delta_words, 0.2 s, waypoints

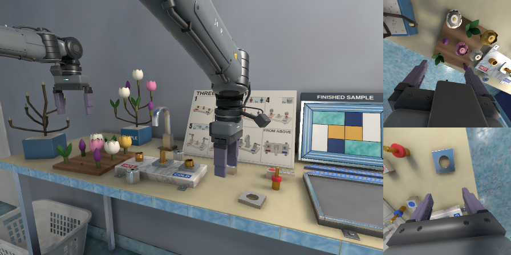R 91 202 488, 0 100 0, -52 0 -85, 72. L -411 79 696, 0 100 0, 100 0 -9, 94. Base. Camera 275, 0 20 98, 100 0 0

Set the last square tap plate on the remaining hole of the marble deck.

R right 39 down 6 near 28 cw 2 L right 0 B500500500
